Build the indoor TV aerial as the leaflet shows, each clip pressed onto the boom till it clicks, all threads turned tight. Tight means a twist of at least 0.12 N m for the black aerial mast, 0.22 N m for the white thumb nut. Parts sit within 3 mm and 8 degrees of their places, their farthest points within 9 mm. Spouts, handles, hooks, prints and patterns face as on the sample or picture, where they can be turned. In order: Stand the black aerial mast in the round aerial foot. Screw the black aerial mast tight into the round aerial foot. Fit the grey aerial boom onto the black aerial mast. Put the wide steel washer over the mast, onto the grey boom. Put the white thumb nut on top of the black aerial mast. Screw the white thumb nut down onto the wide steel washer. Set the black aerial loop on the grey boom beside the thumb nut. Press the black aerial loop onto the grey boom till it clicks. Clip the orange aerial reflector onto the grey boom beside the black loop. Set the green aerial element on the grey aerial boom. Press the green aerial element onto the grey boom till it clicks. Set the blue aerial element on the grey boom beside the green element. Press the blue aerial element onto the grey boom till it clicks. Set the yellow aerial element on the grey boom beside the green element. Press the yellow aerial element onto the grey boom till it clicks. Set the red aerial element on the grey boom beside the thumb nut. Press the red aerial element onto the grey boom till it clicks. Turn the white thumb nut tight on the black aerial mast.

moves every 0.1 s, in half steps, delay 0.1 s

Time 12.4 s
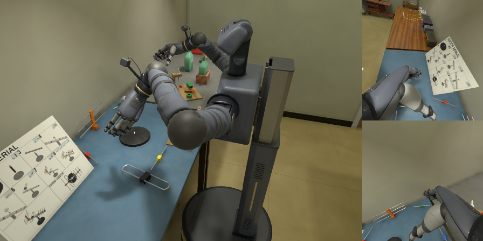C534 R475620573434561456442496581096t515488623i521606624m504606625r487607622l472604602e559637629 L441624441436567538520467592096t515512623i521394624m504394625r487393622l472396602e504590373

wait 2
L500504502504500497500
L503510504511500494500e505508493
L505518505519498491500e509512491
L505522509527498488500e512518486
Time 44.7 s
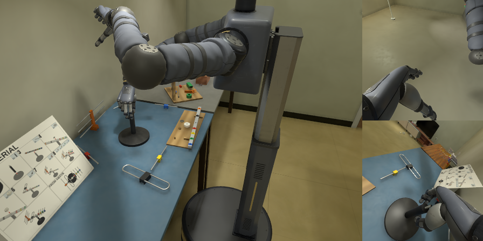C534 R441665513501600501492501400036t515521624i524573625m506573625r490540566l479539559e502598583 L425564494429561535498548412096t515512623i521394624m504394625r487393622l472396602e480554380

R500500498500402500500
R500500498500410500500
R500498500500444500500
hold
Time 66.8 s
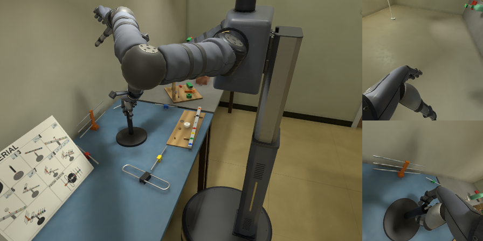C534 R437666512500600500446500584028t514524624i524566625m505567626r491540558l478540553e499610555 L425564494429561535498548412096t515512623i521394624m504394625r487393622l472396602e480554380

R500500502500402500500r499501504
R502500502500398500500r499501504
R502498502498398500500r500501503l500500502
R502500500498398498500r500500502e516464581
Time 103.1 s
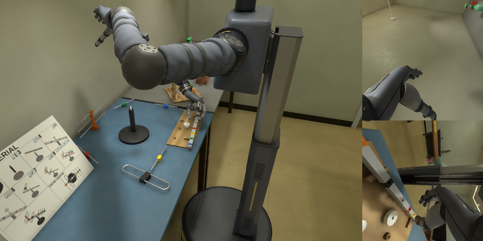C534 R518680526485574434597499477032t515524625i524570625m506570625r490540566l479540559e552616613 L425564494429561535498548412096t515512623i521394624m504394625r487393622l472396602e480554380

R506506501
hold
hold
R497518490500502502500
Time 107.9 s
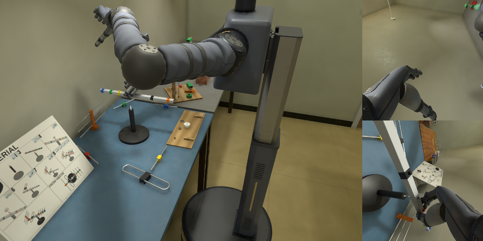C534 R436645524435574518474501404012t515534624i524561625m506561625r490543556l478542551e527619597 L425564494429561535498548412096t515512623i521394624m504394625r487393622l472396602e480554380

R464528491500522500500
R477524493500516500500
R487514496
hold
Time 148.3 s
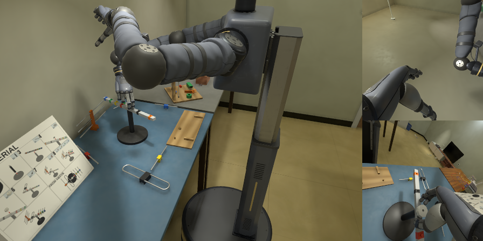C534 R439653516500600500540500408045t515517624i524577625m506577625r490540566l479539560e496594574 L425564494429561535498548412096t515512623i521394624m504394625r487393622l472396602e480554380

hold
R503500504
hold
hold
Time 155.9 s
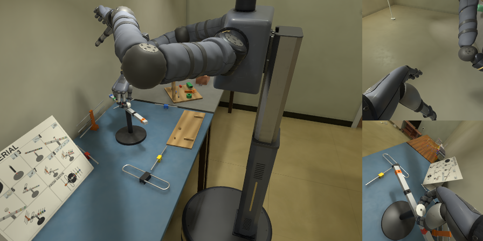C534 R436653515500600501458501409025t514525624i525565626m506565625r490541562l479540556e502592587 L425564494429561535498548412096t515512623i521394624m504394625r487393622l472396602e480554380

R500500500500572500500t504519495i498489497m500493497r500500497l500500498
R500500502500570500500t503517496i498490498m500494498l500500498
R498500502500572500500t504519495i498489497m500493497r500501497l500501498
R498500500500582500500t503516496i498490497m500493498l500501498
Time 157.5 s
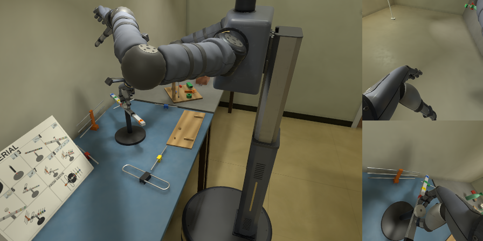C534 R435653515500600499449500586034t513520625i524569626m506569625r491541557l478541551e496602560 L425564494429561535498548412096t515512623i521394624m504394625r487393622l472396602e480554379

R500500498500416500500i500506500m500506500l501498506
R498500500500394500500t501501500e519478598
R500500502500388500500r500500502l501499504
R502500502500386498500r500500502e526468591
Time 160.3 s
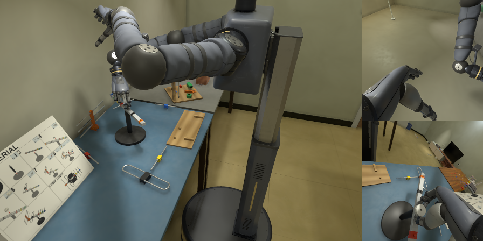C534 R435653515499600500533500406027t515524625i524566627m506567625r490540566l479539559e494593569 L425564494429561535498548412096t515512623i521394624m504394625r487393622l472396602e480554379

R500500502500504500500m500498500
R498502502502540500500t501510498i499492498m500498499r500500499
R498502502502580500500t501518496i499489498m500495498r500500497l501500498
R501500504500594500500t502520495i499488497m500493497e538498591
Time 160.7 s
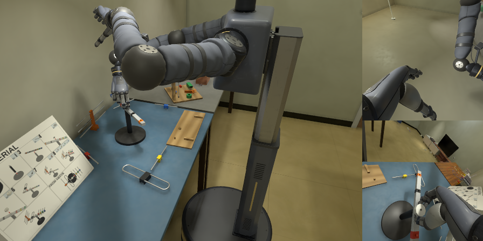C534 R435653514500600502513502401025t514525625i524566626m506565625r490540565l479539559e495593572 L425564494429561536498548413096t515512623i521394624m504394625r487393622l472396602e480554379

R501500504498588502500t503520495i498487497m500493497r500500497l501500497
R498500500500582502500t504521494i497486496m500491496r500500497l501500497
R500500498500578500500t505521494e516484536
R500500498498574500500r500500497l500500498e515508522
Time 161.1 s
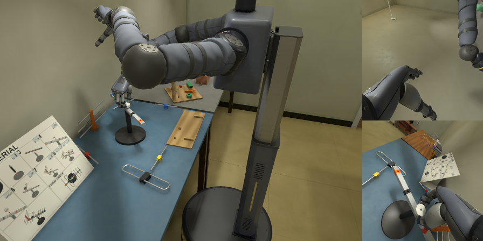C534 R435653515500600502451502413023t513526625i525565626m506564625r490540562l479539556e502591588 L425564494429561535498548412096t515512623i521394624m504394625r487393622l472396602e480554379

R500500498498574500500m499493497r500500497l500500498
R500500500500578500500
R498500500500584500500r500501497l500501498
R498500500500590500500
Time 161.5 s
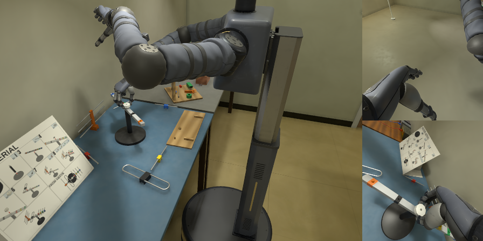C534 R435653515501600501412501452023t514526625i524565626m505564625r490540559l479539553e504593591 L425564495429561535498548412096t515512623i521394624m504394625r487393622l472396602e480554380

R496500501502600500500
R496500501502608500500t505522493r500501499l500501499
R496500503502614502500
R498500502502614500500t503513497i499492498m500496499e476524405
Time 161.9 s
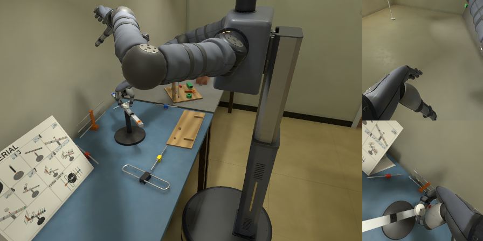C534 R435653515501600499403501524023t514526625i524565626m505563625r490541557l478540552e501600581 L425564494429561535498548412096t515512623i521394624m504394625r487393622l472396602e480554380

R502500502502614500500t500502500i500498500m500499500l500499501e472508397
R502500502502596500500t499499500i500501500m500501500r500499500
R502500502502554500500t500498500i499503500m500503500
Rt500497500i499504500m500504500
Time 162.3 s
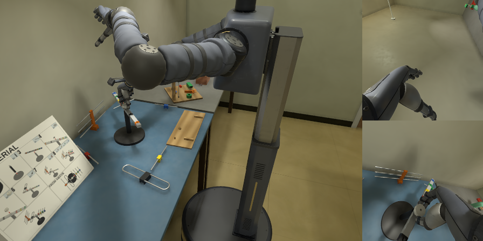C534 R434653515500600499444501583026t513524625i524566627m505564625r490541557l478540552e497604562 L425564494429561535498548412096t515512623i521394624m504394625r487393622l472396602e480554380

Rt501495500i500508499m500506500r500500502l501500501
R500500502500482500500t502491499i500510499m500510500r500500504l501500502
R500500500500440500500t501494499m501508500r500499504l500501504e507486560
R500500500500404500500t501498500i500504500r500500506l500500504
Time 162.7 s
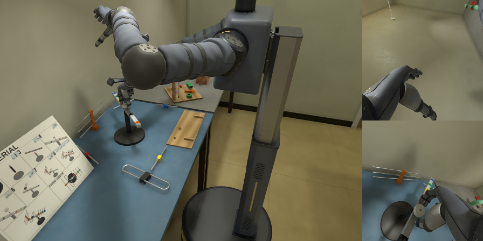C534 R434653515500600500438500578042t514517624i524575626m505573625r491540560l479540554e497604561 L425564494429561535498548412096t515512623i521394624m504394625r487393622l472396602e480554380

R500500500500390500500m501502500l500500503
R502500500500388498500i500499500e524472595
R502498500500386498500r500500502l500500502
R500498498498390500500
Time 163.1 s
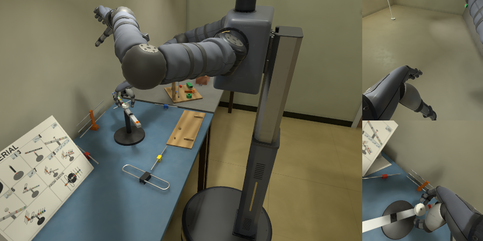C534 R435654515501600501400501510045t515517625i524577626m507576625r491540564l478540557e500599580 L425564494429561535498548412096t515512623i521394624m504394625r487393622l472396602e480554379

R500500498498402500500e516464550
R500500500498412500500l501499501
R500498500498420498500
R500498500498426500500
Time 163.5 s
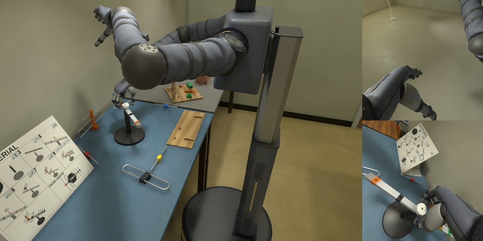C534 R435654515501600501418501443045t515517625i524577626m507576625r491540566l479539559e503592590 L425564494429561535498548412096t515512623i521394624m504394625r487393622l472396602e480554380

R498498500498430500500
R500498500498428500500
R502498498498424500500
R502500498498420500500
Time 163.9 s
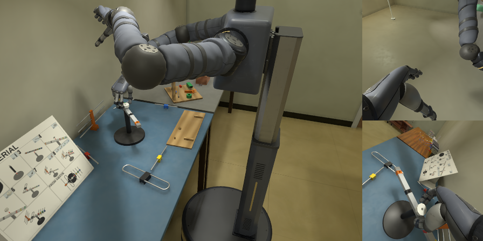C534 R435653515500600501459501409045t515517625i524577626m507576625r491540566l479539560e502591589 L425564494429561535498548412096t515512623i521394624m504394625r487393622l472396602e480554380

R502500498500412500500
R502500500500402500500
R502498498500418500500
R500498498500458500500
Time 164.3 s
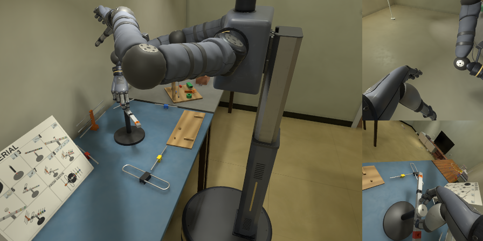C534 R435653515500600500523500403045t515517625i524577626m507576625r491540566l479539560e496594574 L425564494429561535498548412096t515512623i521394624m504394625r487393622l472396602e480554380

hold
hold
hold
hold
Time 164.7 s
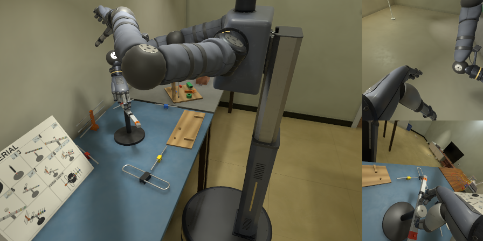C534 R435653515500600500533500406045t515517625i524577626m507576625r491540566l479539560e494593567 L425564494429561535498548412096t515512623i521394624m504394625r487393622l472396602e480554380

R498500498500496502500t500505500i500495500m500496501
R496500499500494502500t500506500i500494500
Ri500494500m500495500
R498498500500498500500t500505500i500494500m500494500
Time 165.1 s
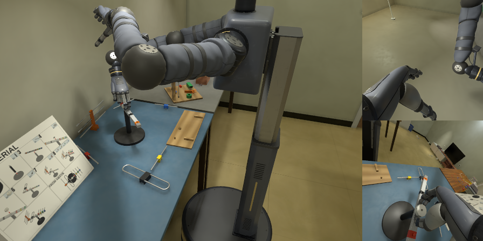C534 R434653515500600500535501406036t515521625i524572626m507573626r491540566l479539560e493593567 L425564494429561535498548412096t515512623i521394624m504394625r487393622l472396602e480554380

Rt500505500i500494500m500494500
R500500500t500505500i500494500m500494500
Rt500506500i500494500m500494500
R500500500500506500500t500506499i499497499m500497499
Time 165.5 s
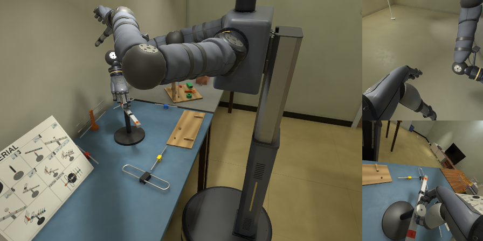C534 R434653515500600500536500407027t515525625i524566626m507567626r491540566l479539560e493593566 L425564494429561535498548412096t515512623i521394624m504394625r487393622l472396602e480554380

R500502502500540500500t501514496i499494498m499495497r499501498l500501498e516504554
R498502502500576500500t502521493i498491497m499492496r500500497l500500497
R499502504500590500500t502521493m499490496
R498500502500590502500t502520494i498488497m500488496r500500497l501500497e532490578
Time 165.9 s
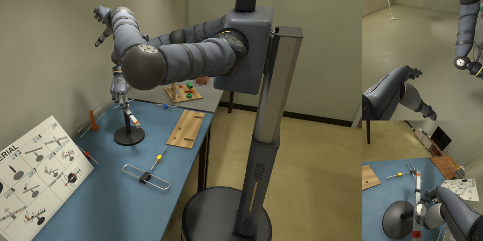C534 R434653514500600501500501400024t515527624i524566626m506567625r490540563l479539557e496593576 L425564494429561536498548412096t515512623i521394624m504394625r487393622l472396602e480554379

R498500502500584502500r500500497
R498500500498578500500l501501498
R500500500500574500500r500500497l500500498e516502526
R500502500500574500500e522538511
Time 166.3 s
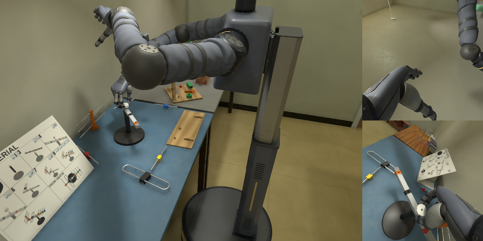C534 R434653515500600501443501418024t515527624i524565626m507566625r491540561l479540555e502590589 L425564494429561535498548412096t515512623i521394624m504394625r487393622l472396602e480554379

R498500502500578500500m499489496r500501497l500500498e518548497
R499500504500584500500
R498502502502592500500
R498500500502596500500r499501499l500501499
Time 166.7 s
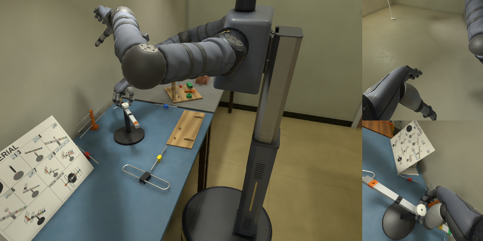C534 R434653515501600500407501463024t515527624i524565626m506566625r491541558l479540553e505598589 L425564494429561535498548412096t515512623i521394624m504394625r487393622l472396602e480554380

R498500500500598502500m500490496
R498500502500598502500t501510498i499495499m500495499e477524431
R500500502502598500500t500499500i500501500m500501500r501499500l500499501
R500500502502574500500t500499500i500502500m500502500
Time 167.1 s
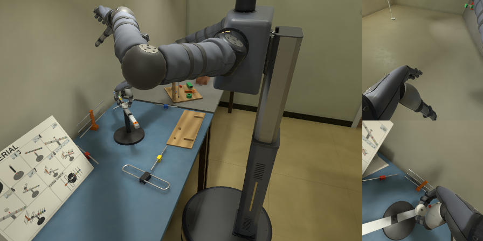C534 R434653515500600500406500534025t515526625i524565626m506567626r490542557l479541552e502605578 L425564494429561535498548412096t515512623i521394624m504394625r487393622l472396602e480554380

R502500500500534500500t500498500i500503500m500503500
Rt500496500i500503500m500503500
Rt500492500i500510500m500508500r500499502l501500502
R500500502500474500500r499501504l500500503
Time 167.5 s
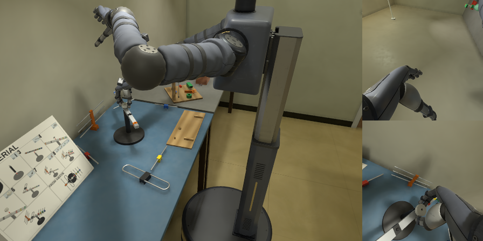C534 R434653515500600499417500555032t515523625i524569626m506571626r491540557l478539553e500607569 L425564494429561535498548412096t515512623i521394624m504394625r487393622l472396602e480554380

R500502498500434500500r499500505e513482559
R500502500500406500500i500501500r499499504
R500500500500398500500r500498503l500500502
R502498500498400500500r500500502
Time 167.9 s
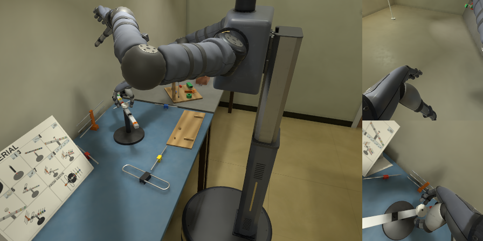C534 R434654515500600500400500508045t514517625i524577626m506577626r490540563l478539556e502604579 L425564494429561535498548412096t515512623i521394624m504394625r487393622l472396602e480554379

R502498498498402500500r500500502e509462549
R502500498498406500500l501500502
R498498498498416500500r500500502e492458517
R498496498498426500500r500501501
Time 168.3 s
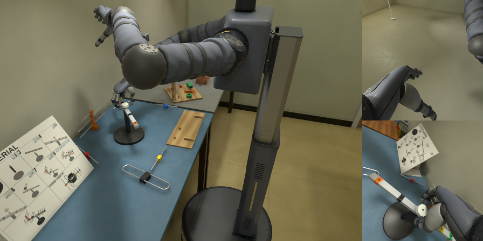C534 R434654515500600501419501442045t515517625i524576626m506577626r490539565l479539558e505597590 L425564494429561535498548412096t515512623i521394624m504394625r487393622l472396602e480554379

R500496500498428500500r500501501l500500501
R502498500498426498500
R502500500500422500500
R502500500500416500500
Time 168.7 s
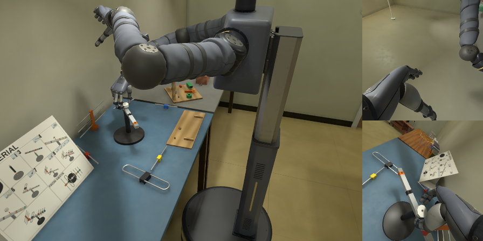C534 R434653515501600500460501408045t515517625i524576626m506577626r490540566l479539559e502594588 L425564494429561535498548412096t515512623i521394624m504394625r487393622l472396602e480554379

R502500498500408500500
R502500498498408500500
R500500500498412500500e458472395
R500500502500434500500
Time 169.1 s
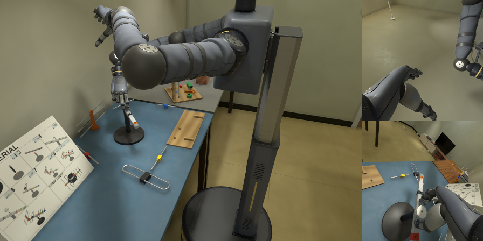C534 R434654514500600500525500403045t515517625i524576626m506577626r490540566l479539559e496595572 L425564494429561535498548412096t515512623i521394624m504394625r487393622l472396602e480554380

R500496502502468502500
R502500502502490500500
R501500504
hold
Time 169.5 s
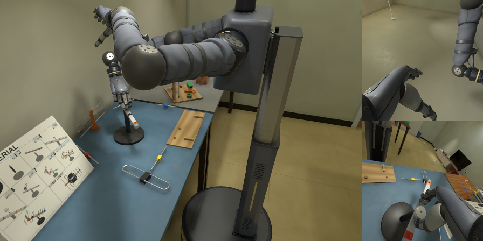C534 R434653514501600500546500411045t515517625i524576626m506577626r490540566l479539559e492591560 L425564494429561535498548412096t515512623i521394624m504394625r487393622l472396602e480554380

hold
hold
R496500501500498502500t500505500i500493500m500495500
R494498503500496502500t500506500m500494500
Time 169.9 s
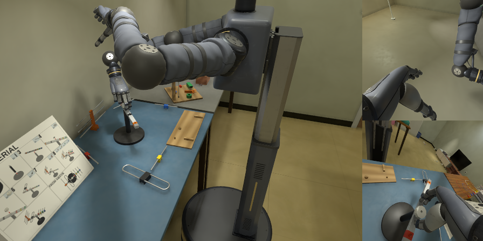C534 R434653515500600500546500411045t515517625i524576626m506577626r490540566l479539559e492591560 L425564494429561535498548412096t515512623i521394624m504394625r487393622l472396602e480554380

R496498503500496502500i500493500m500494500
Rt500505500i500492500m500494500
Rt500505500i500492500m500494500
Rt500500499i500492499m500494499
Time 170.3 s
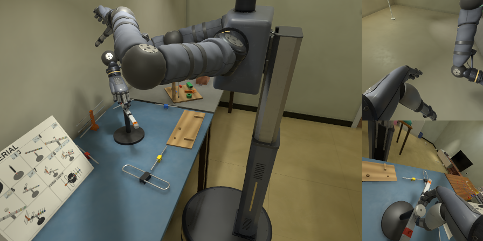C534 R433653515499600500548501412030t515522625i524566626m506569626r490540566l479539559e491591558 L425564494429561535498548412096t515512623i521394624m504394625r487393622l472396602e480554380

Ri500497499m500494499
R500500502500504500500m500494500
R500502502500532500500t500501500
R498504502500562500500t501508499i499494498m500498498
